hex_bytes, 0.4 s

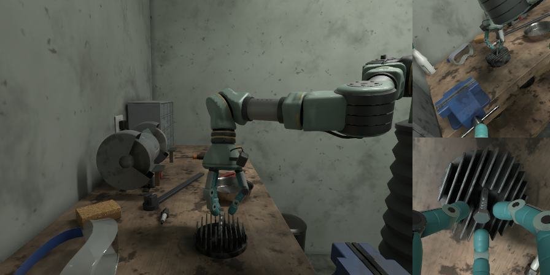R 37 256 525, -3 97 -25, -99 1 13, 29, tips 0 -23 146, 19 11 146, -19 11 146. L 421 54 280, -86 12 49, 48 -12 87, 142, tips 0 82 147, 71 -41 147, -71 -41 147. Camera 1209, 0 17 99, 100 -1 0

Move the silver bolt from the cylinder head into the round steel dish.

8027FE823800800800C868008008008008008008008008008008007FF800800800000800800800800800800800800800
